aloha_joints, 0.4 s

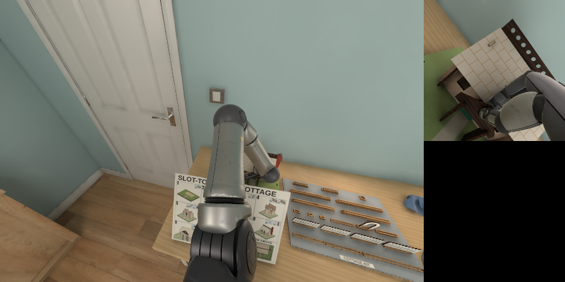R joints -26 119 80 115 -41 56 46, -22 -583 106, 4 -14 -99, 12 -98 14, 0, tips 14 33 103, 14 44 105, 5 43 105, -8 36 47. Torso joints 829. Base. Head -75 40. Camera 71 -83 712, 20 -74 -64, -96 -27 0
[-0.458, 2.077, 1.405, 2.009, -0.708, 0.977, 0.800, 0.00, 0.014, 0.033, 0.103, 0.014, 0.044, 0.105, 0.005, 0.043, 0.105, -0.008, 0.036, 0.047, 0.829, 0.000, 0.000, 0.000, -1.301, 0.698]

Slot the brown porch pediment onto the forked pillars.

[-0.452, 2.053, 1.387, 1.993, -0.717, 0.991, 0.807, 0.00, 0.013, 0.057, 0.091, 0.016, 0.031, 0.099, 0.004, 0.031, 0.098, -0.008, 0.036, 0.047, 0.829, 0.000, 0.000, 0.000, -1.299, 0.699]
